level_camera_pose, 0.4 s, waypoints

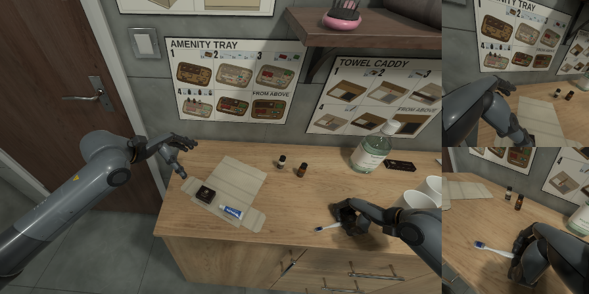R 367 588 256, -33 94 -8, -9 5 99, 1, tips 17 31 107, 25 54 109, 6 44 75, -13 40 66. L -98 426 379, 70 71 -7, -10 -1 -100, 96, tips 17 13 122, 29 -106 123, 6 -107 125, -18 -107 121. Base. Camera 1387, 0 71 71, 100 0 0
R592647314467594492491505599001t500500500i500500500m500500500r500500500 L476607345570571493490499400096t500500500i500500500m500500500r500500500 B500500500

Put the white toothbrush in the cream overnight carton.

R590638315467594492493505600000t500505499i500496498m500500495r500500495
